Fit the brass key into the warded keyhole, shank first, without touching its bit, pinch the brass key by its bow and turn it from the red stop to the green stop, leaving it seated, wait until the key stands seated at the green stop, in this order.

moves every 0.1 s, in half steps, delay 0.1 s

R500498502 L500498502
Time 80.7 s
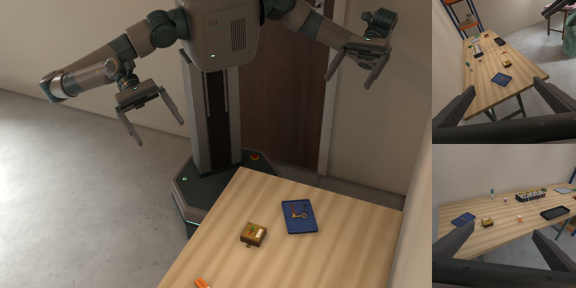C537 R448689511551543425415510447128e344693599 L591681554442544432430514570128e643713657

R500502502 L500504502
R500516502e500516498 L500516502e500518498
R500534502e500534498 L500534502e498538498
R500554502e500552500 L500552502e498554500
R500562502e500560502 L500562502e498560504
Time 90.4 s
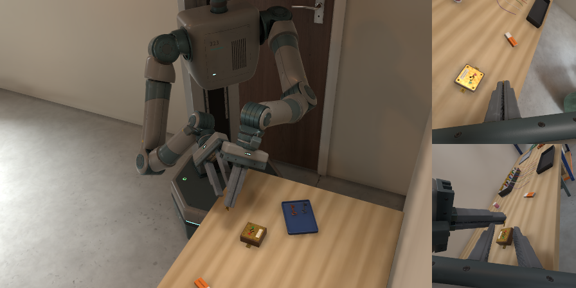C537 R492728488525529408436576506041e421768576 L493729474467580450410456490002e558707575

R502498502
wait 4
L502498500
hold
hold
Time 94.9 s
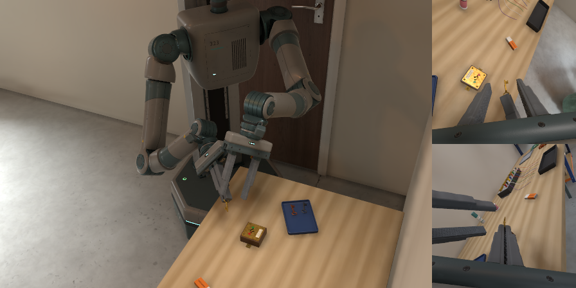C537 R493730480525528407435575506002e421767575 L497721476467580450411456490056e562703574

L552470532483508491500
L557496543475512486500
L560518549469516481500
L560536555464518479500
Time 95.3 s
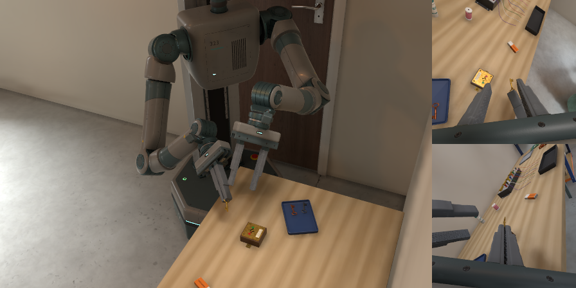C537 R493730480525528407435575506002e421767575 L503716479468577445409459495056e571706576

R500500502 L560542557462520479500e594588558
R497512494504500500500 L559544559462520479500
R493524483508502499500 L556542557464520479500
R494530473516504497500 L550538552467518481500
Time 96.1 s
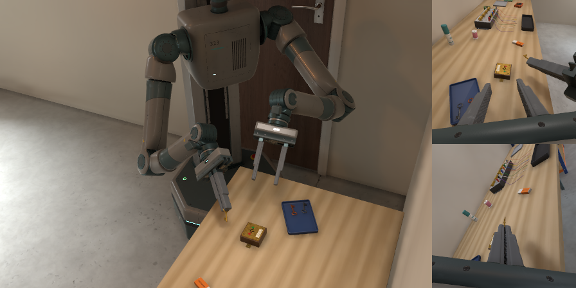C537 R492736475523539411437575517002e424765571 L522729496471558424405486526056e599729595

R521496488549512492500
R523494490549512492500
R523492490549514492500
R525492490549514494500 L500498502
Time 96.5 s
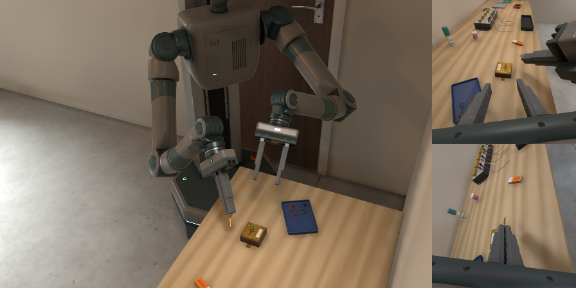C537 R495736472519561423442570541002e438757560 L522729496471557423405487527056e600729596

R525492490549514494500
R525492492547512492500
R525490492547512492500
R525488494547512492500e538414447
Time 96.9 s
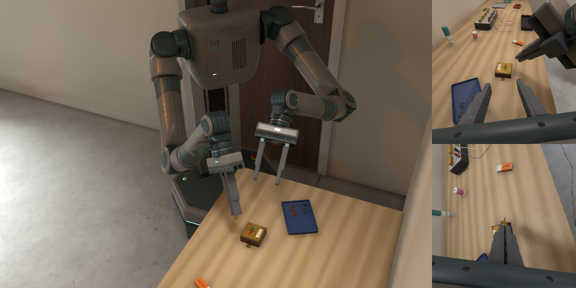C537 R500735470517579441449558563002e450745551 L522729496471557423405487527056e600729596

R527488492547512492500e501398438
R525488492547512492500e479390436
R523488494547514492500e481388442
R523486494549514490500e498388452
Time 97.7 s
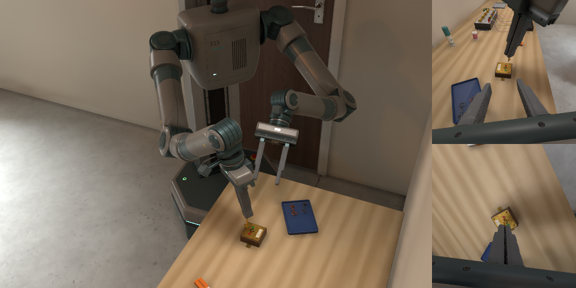C537 R508732467520597489464517592002e455712534 L522729496471557423405487527056e600729596

R518500497531510494500
R512508501520506496500
R506512500
R504510502504502500500
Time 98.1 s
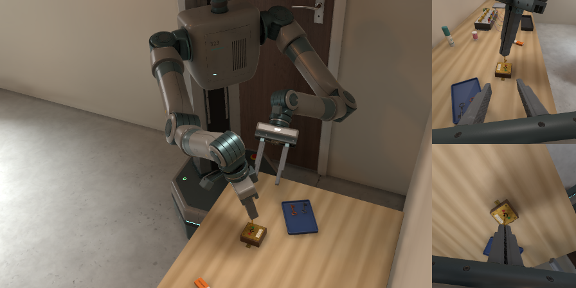C537 R511732466523597508469500595002e461699532 L522729496471557423405487527056e600729596

R502506502
hold
hold
hold
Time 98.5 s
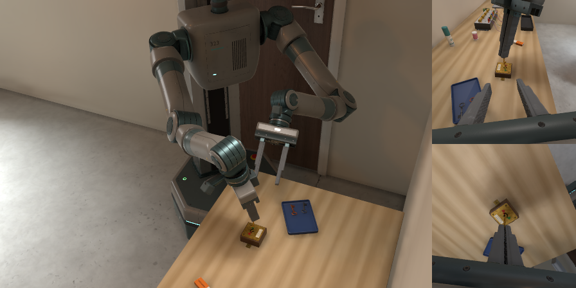C537 R512734466523597510470498595002e462698532 L522729496470557423405487527056e600729596

R500502502
R500506502
R500510502
R500510502
R500508504
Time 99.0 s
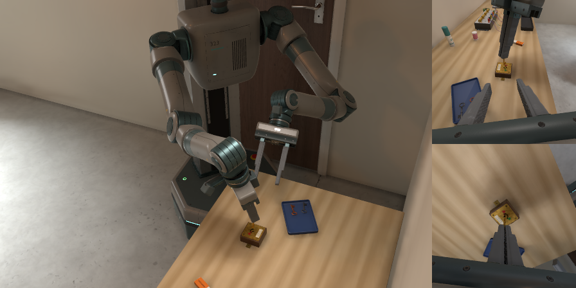C537 R512735466523597510470498595002e462698532 L522729496470557423405487527056e600729596

R500506504
R500504504
hold
hold
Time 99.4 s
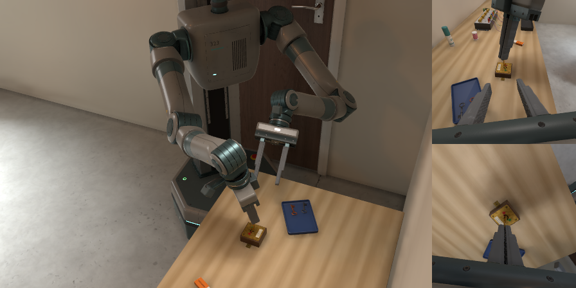C537 R512736466523597509470498595002e462699533 L522729496470557423405487527056e600729596

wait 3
R500500504
R500502504500502500500
R500504504
R498504504
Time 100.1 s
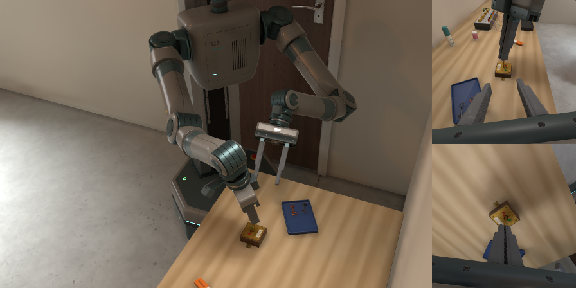C537 R512737466523597509470498595002e462700533 L522729496470557423405487527056e600729596

R500506504
R500506504
R500506504500498500500
R500504504500494500500
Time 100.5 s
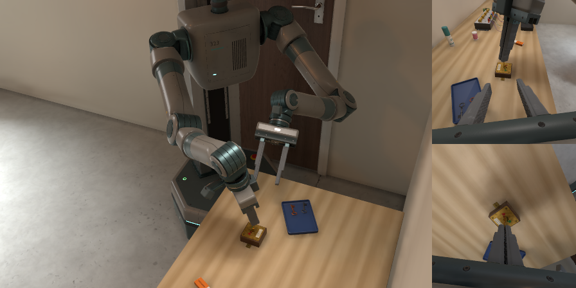C537 R512738466524597509471498596002e462701533 L522729496470557423405487527056e600729596

R500504504500496500500
R500504504500500500500
hold
hold
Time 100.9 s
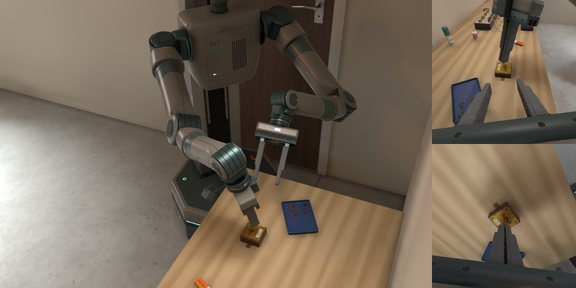C537 R511739466523597510469498595002e462701533 L522729496470557423405487527056e600729596

hold
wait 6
R500500504
R500502504
R500506506
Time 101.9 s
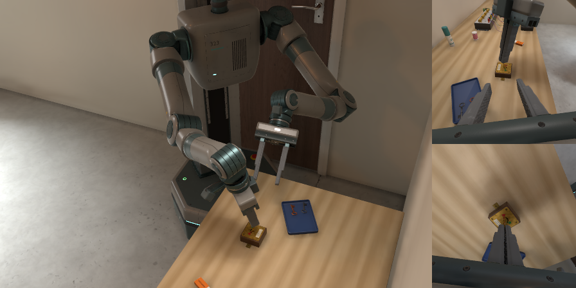C537 R512740466524597510470498595002e462701533 L522729496470557423405487527056e600729596

R500508506
R500508504
R500506504
hold
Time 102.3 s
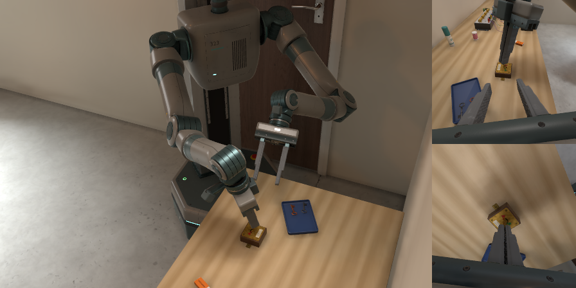C537 R511741466524597509470498595002e461703533 L522729496470557423405487527056e600729596

hold
R500500504500514500500
R500500504500526500500
R500500504500538500500
R500500504500544500500
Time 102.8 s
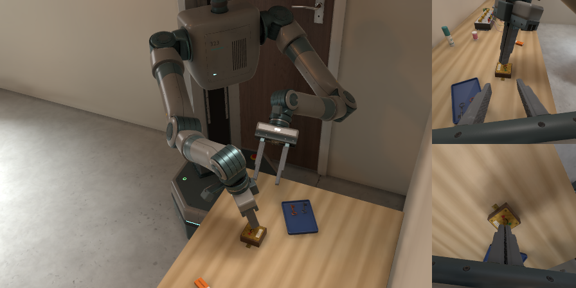C537 R511741466524597508476498597002e461704533 L522729496470557423405487527056e600729596

R500498502502548500500
R500498502502550500500
R500498502502550500500
R500498504500550500500
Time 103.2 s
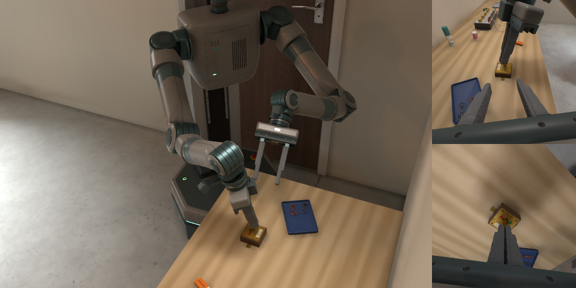C537 R511741465526597501502498600002e460710535 L522729496470557423405487527056e600729596

R500498504500550500500
R500498504500548500500
R500498502502548500500
R498498502502548500500
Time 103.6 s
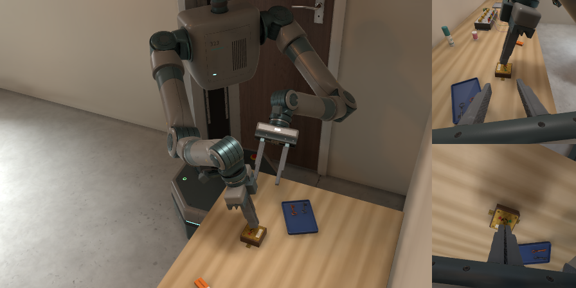C537 R511741465525597493530499595002e460716537 L522729496470557423405487527056e600729596

R498498502502550500500
R498498504502550500500
R498498504502550500500
R500498504502548500500
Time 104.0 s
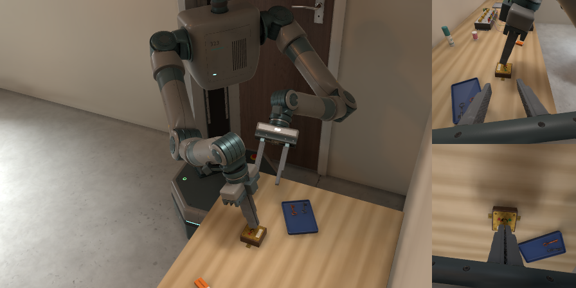C537 R511741465523597488552498585002e462720538 L522729496470557423405487527056e600729596

R500498502502548500500
R500498502500548500500
R500498504500548500500
R500498504500548500500
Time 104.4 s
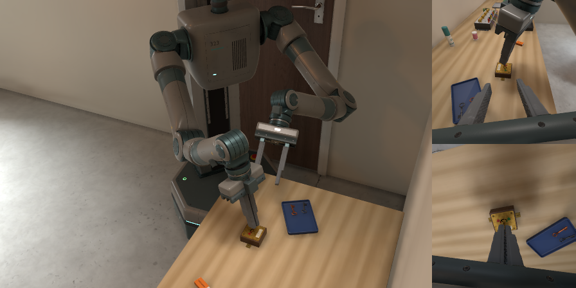C537 R511741465518597482576498564002e464722540 L522729496470557423405487527056e600729596

R500498504502550500500
R498498504502548500500
R500498504502542500500
R500498504500534500500
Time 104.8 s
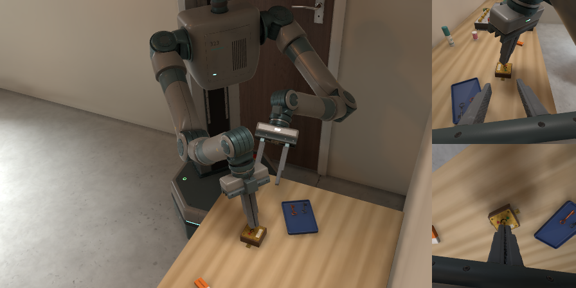C537 R511741465513597477590498544002e468724541 L522729496470557423405487527056e600729596

R500498504502522500500
hold
hold
hold
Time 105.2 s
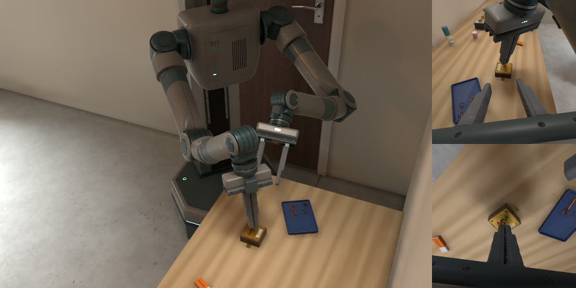C537 R511741465508597476596498527002e470724542 L522729496470557423405487527056e600729596

R500498504500502500518
hold
R502498504
hold
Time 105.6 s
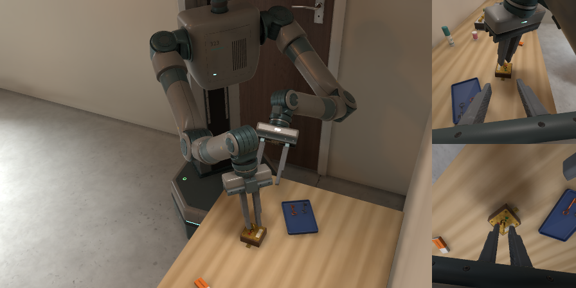C537 R511741465508597476597498525020e470724542 L522729496470557423405487527056e600729596

R500496502
R500484502496500498500e483494493
R498470506492500497540e463492485
R495446512485500493540e436492479
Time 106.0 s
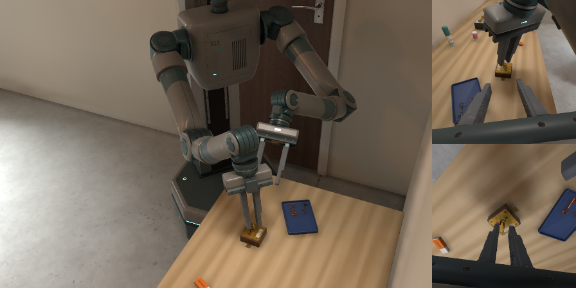C537 R511741465508597475597498525020e470724542 L522729496470557423405487527056e600729596

R490430521479500490540e423496480
R490422527475500488517e423500484
R489426531475498488500e435502489
R494448524483498493500e458502495
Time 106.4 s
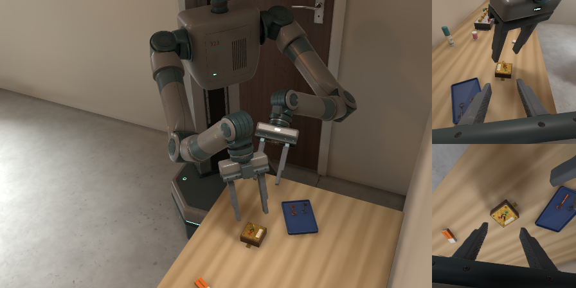C537 R510731467512593465597497525070e458723539 L522729496470557423405487527056e600729596

R497470514
hold
hold
hold
